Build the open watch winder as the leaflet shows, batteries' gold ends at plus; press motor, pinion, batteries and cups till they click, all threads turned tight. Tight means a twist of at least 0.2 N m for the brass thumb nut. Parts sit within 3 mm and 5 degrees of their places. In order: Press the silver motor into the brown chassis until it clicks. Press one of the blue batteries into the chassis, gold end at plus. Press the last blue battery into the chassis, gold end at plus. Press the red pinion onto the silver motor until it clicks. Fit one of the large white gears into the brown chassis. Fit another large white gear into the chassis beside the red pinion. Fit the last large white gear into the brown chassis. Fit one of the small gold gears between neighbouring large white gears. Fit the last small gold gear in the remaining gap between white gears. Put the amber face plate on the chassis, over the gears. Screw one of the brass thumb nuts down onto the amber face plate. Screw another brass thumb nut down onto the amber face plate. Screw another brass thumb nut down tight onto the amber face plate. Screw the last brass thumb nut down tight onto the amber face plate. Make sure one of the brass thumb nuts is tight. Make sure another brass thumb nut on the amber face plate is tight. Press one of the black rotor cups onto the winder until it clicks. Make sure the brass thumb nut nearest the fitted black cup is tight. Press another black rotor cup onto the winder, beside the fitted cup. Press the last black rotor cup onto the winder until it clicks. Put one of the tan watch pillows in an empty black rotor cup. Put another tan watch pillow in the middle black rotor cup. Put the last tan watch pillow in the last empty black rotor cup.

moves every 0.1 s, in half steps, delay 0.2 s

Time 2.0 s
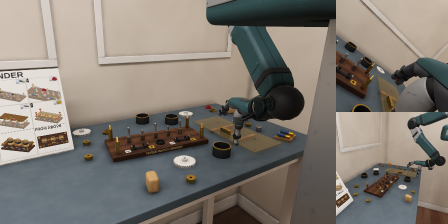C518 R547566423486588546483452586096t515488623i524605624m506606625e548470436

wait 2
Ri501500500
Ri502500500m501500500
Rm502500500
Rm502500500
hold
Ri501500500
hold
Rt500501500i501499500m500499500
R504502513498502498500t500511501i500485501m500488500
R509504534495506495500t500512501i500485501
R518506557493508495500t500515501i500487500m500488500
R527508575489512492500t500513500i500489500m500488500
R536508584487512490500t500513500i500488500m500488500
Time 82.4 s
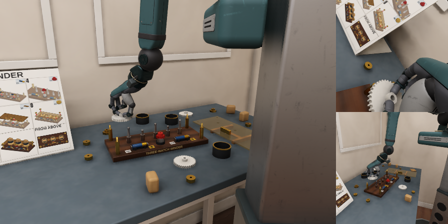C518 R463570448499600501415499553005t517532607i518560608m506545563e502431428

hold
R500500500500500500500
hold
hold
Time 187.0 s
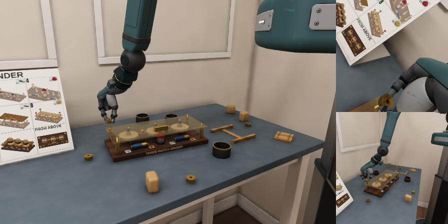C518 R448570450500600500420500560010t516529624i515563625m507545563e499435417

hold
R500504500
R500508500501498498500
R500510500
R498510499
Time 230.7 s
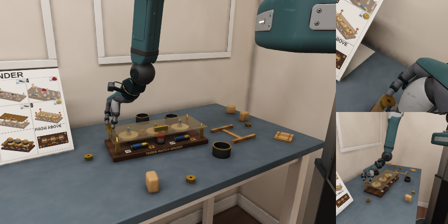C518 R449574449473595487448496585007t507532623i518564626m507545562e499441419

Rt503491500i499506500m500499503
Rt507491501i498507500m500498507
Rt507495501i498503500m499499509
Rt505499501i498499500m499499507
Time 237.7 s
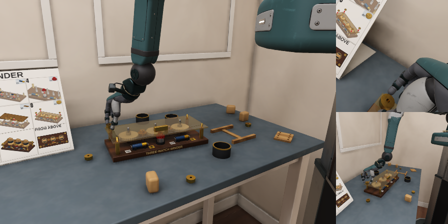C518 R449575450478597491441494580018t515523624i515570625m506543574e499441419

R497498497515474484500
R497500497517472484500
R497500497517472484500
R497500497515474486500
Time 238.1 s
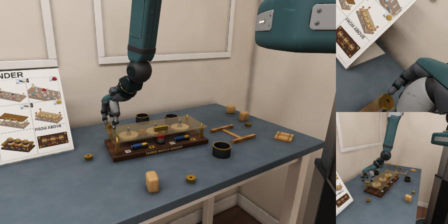C518 R449575450491600500425493566018t515523624i515570625m506543574e498440418

R497500495515474486500
R497500495517472486500
R497500497514474487500
R499500498509484492500
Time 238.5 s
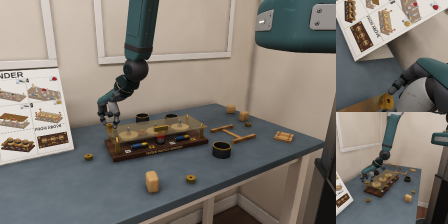C518 R449575449500599511412495548018t515523624i515570625m506543574e497439417

hold
hold
hold
R501500502t500504500i500495500
hold
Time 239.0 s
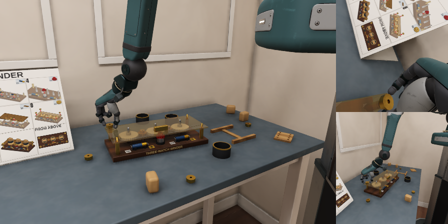C518 R448575449503599515409496542018t515523624i515570625m506543574e497439416

R501500502500500500500i500495500
R500500500t500503500i500495500
Rt500503500i500495500
Ri500499500
Rt501505499i502492498
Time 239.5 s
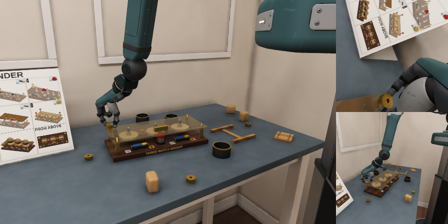C518 R449575450503599515409496542011t515528624i515565626m506543574e497439417

Rt502519494i504479492m500500498
Rt503530488i506467485m500500497
Rt504533486i506466483m500500497
Ri506466483m500500497
Rm500500497
Rm500500497
Rm500500497
hold
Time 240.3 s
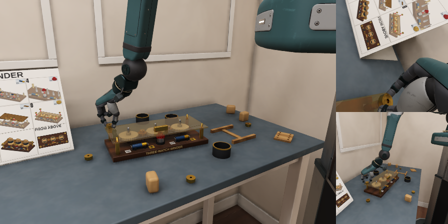C518 R449575450503599515409496542007t516530624i515563625m507543568e497439417

R501498498498502499500m500500497
R500498500493512504500
R501498502485524508500
R501498502482528511500m500501498
R503498503481530513500
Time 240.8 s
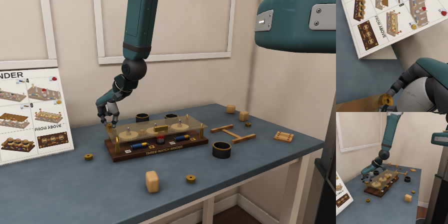C518 R449575450501600509413497550007t515531624i516563625m507543565e498439417

R503498503481530513500
R505498504483530514500
R505498504485530516500
R505500504485530516500t510532486m500501499
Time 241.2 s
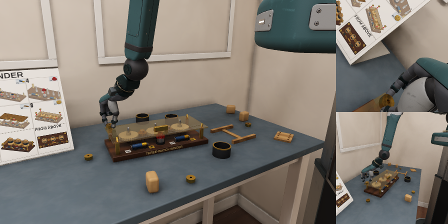C518 R448575450492600496427497568007t510531623i516562625m507544563e498440418

R507500504484530518500
R507500504487528517500
R507500504493516510500t514532486i505467484
R505500504497506503500
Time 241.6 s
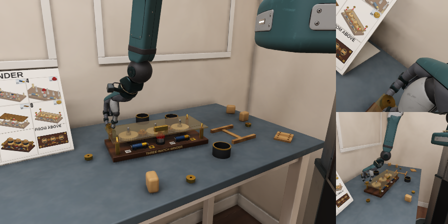C518 R448575450478597489443497582007t507532623i517562625m507545563e499441419

R506500502499502502500t517531486
hold
hold
Rt514524491i503474489
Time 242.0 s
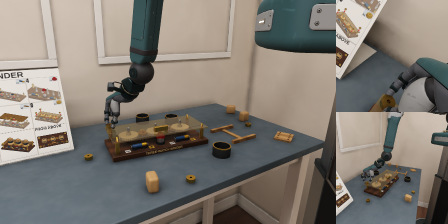C518 R449575449475596488445496584007t508532622i516563626m507545563e499441419

Rt505508498i501491497
Rt500499500i500501500
Rt500497500i501503500
R503500503t500495500i500504500
Rt504493501i499505499m500499505
Rt506494501i498505499m500498507
Rt506497502i498503500m500499508
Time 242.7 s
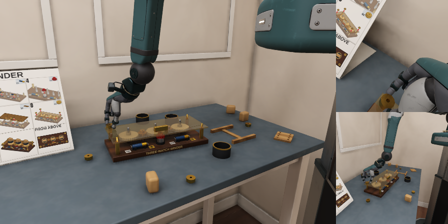C518 R449575450475596488446496584013t507528622i517567626m507545563e499441419

Rt504499501i499500500m499499507
hold
Rt502500500m500500502
Rt501500500m500500501
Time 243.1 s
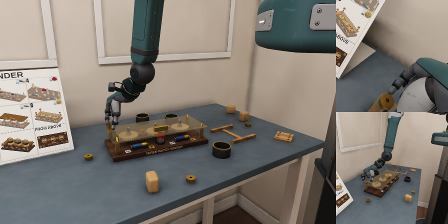C518 R449575450475596488446496584018t514524624i515571625m506543572e499441420

hold
R500500500501498498500m500500501
R498498499506490493500
R496498499512480489500
R496498499515474486500
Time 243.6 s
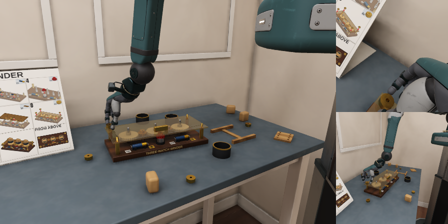C518 R449575450478597489443496582017t515524624i516570625m506543574e499441419

R497500497515474486500
R497500497515474486500
R497500497515474486500
R499500498515474486500
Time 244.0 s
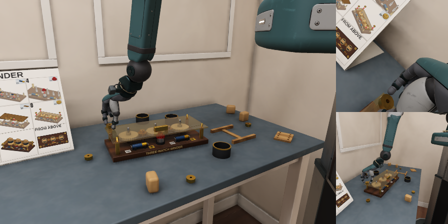C518 R449574450489599497428494569017t515524624i516570625m506543574e498440418

R497500497517474486500
R497500495517472486500
R497500495514476487500
R499500498509486492500
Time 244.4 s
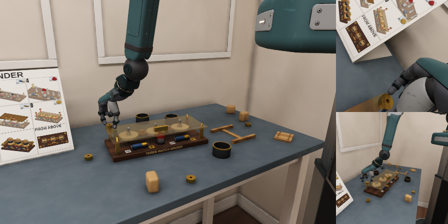C518 R449575450500600508415496552017t515524624i516570625m506543574e498439417

hold
R500498500500500500500
hold
Rt500504500i499496500
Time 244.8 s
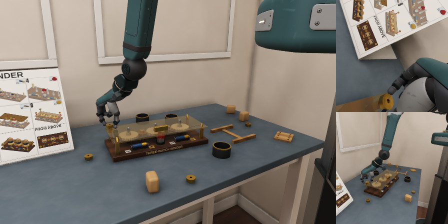C518 R449574449502599511412497547017t515524624i516570625m506543574e497439417

hold
Rt500504500i500496500
Rt500504500i500495500
Rt500504500i500495500
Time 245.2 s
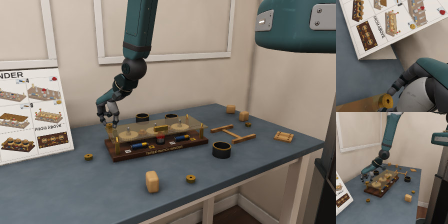C518 R449574449502599511412497547012t515528624i515566625m506543574e497439417

Rt500501500i500499500
Rt502515496i503485495m500500499
Rt504530488i506470487m500500497
Rt505541479i508460478
R500500500m500500497
Rt505540479i509460478m500500497
Rm500500497
Rm500500497
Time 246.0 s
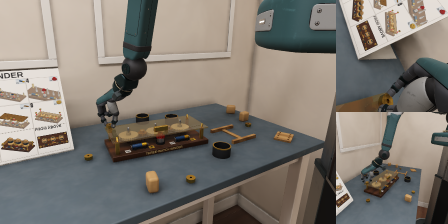C518 R449574449502599511412497547007t516532624i515563625m506543570e498439417

R498500499498502499500
R499500502493512504500m500500497
R501500504485524510500
R501500504482528511500
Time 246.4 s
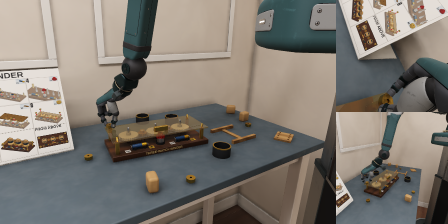C518 R449574449501600509414497550007t515532624i515563625m507543567e498439417

R501500504483530514500m500501498
R503500505483530516500
R505500506483530516500
R505500506485530516500m500501498
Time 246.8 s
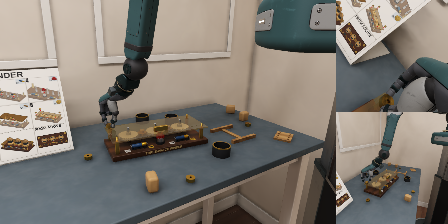C518 R448574449492600496427496568007t511532623i515563625m507544564e498439418

R507502506484530518500t512540479i508461478
R509502505486530519500
R509502505486528519500
R507502504492518512500t516540480
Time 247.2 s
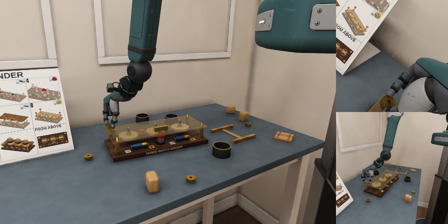C518 R448574449477597489443496582006t507532623i517562625m507545562e499441419

hold
R505502504499502502500t519539480
hold
R500500500500500500500
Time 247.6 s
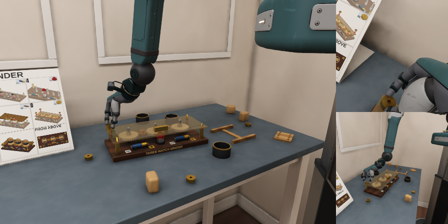C518 R448574449471595487450497586006t506533623i517562625m507545562e499441419

Rt520540479
R501500502
hold
Rt518535483i505465482
R503500503t509516496i501485495
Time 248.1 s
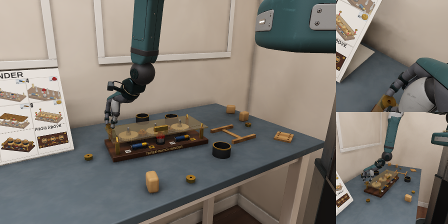C518 R448574449472595487449497586006t506533623i517562625m507545562e499441419

R505502504t500499500i500501500
R505502506499502502500t500497500i500502500
R505502506t500495500i500504500
Rt504492501i499506500m500499504
Rt507492501i498507499m500498507
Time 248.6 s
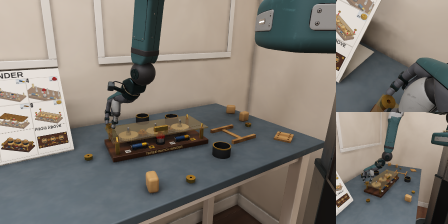C518 R449574450471595487450497587011t506529623i517566626m507545562e499441420

R500498500500500500500t507495501i498505500m500498508
R499484496501498498500t505498501i499501500m500499507
R496466493503494497500m500500505
R489470482506486493500t502500500
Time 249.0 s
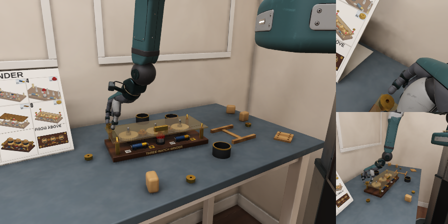C518 R449573450471595487450497586020t513522624i515572625m507543571e499440419

R481484472510478488500t501500500
R479496465510472486500m500501501
R476498462511470484500
R477500458511470484500
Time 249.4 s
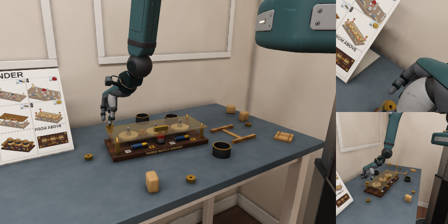C518 R446569445480597489437496578020t515522624i515571625m507543573e498435416

R476502455510470486500
R475504451512468489500
R475506449512468489500
R479520452510472488500
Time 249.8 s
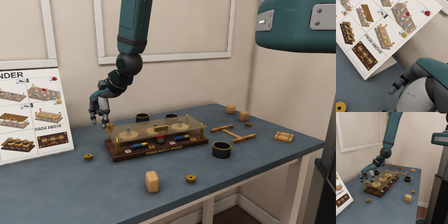C518 R441570435492600494421497561020t515522624i515571625m507544574e494435410

R481536459507476490500
R488544471506484495500
R494546486502492499500
R499530496
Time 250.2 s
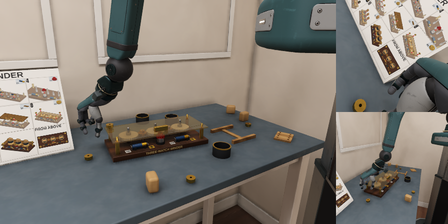C518 R438576427500600500411500545020t515522624i515571625m507544574e490440405

R500512500
hold
hold
R497514491500498500500
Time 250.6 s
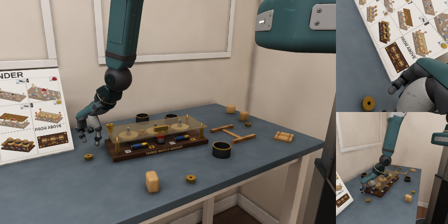C518 R438580427500600500410500545020t515522624i515571625m507544574e490444405

R492528483500496500500
R492538483
R495540488500498500500
R498536493
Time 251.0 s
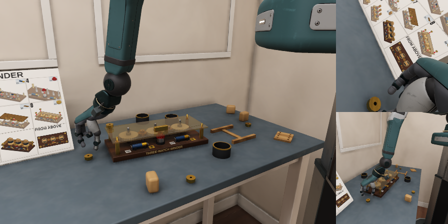C518 R437585425500600500410500543020t515522624i515571625m507544574e488449404

R499526498
R500514500
hold
hold
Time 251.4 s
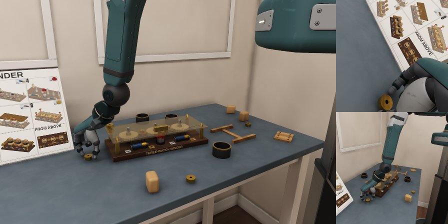C518 R436591424500600500409500542020t515522624i515571625m507544574e488454404

Rt501505500i500495500
hold
Ri500495500
Rt500504500i500495500
Rt500504500i500495500
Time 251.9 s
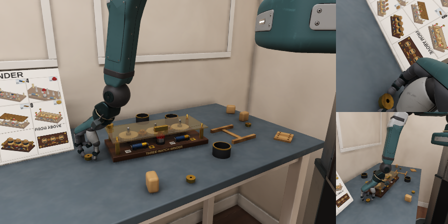C518 R436591424500600500409500542014t515526624i515567625m507544574e488454404

Ri500495500
Rt500501499i500497499
Rt500506498i501493497m500500498
Rt501511497i502489496m500500497
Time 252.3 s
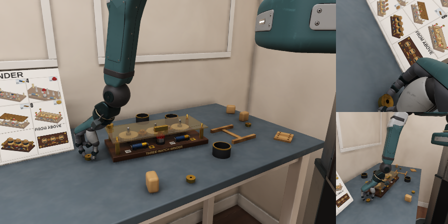C518 R436591424500600500409500542011t515528625i515564626m507544574e488454404

Rt501512497
Rm500500497
Rm500500497
Rm500500497
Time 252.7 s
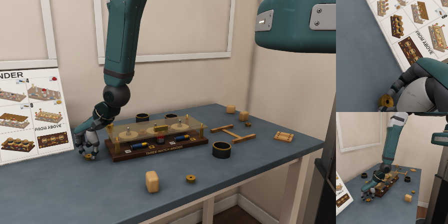C518 R436591424500600500409500542010t515529624i516563625m507544571e488454404

Rm500500497
hold
R500496500m500500497
R500474500
R500448500m500500497
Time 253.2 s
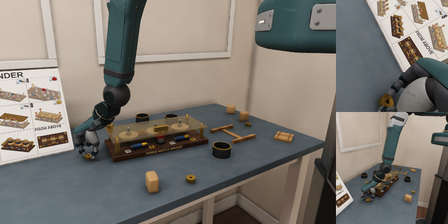C518 R436591424500600500409500542010t515529624i516563625m507544567e488454404

R500424500
R503408503
R520408518500506500500m500501498
R539422537500510500500
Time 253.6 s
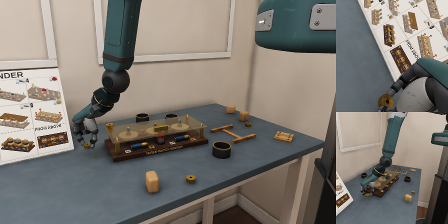C518 R436576424500600500409500543010t515529624i516563625m507544564e489440403

R559454553498516499500
R577482564499520498500
R587498567501522498500
R589500566500522500500
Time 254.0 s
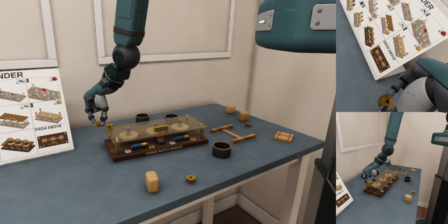C518 R448565434500600500415500552010t515529624i516563625m507545562e497428409

R595500559500522500500
R596500555500522500500
R598500556500524500500
R598500556500524500500
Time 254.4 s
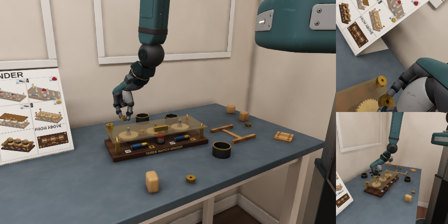C518 R468565446500600500425500566010t515529624i516563625m507545562e505426420

R595500561501524498500
R590500568501526498500
R588500570500526500500
R588500570500526500500
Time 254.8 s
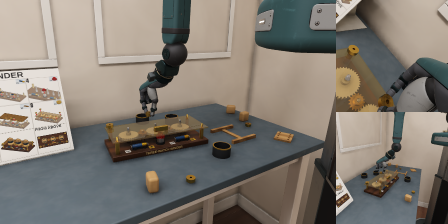C518 R488565459500600500438500579010t515529624i516563625m507545562e516425430

R590500568501526498500
R593500565501526498500
R592500556500524500500
R586502548500522500500
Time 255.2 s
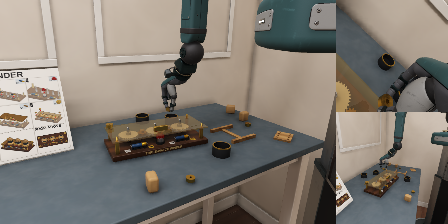C518 R506565473500600499455500589010t515529624i516563625m507545562e529425438

R561516533501514498500
R534528518502508499500
R515522506
R506508502
